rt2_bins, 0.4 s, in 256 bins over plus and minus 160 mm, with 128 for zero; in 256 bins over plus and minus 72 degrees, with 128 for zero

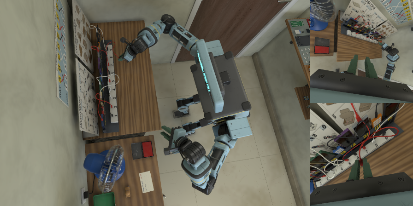R 601 -362 181, 57 -12 -81, -43 -88 -18, 11. L 477 186 429, 36 -63 -69, -25 -78 58, 22. Base. Camera 669 304 1436, -17 -25 -95, -97 22 11

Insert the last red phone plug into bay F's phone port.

0 172 132 177 96 87 156 255 128 128 128 128 128 128 204 128 128 128
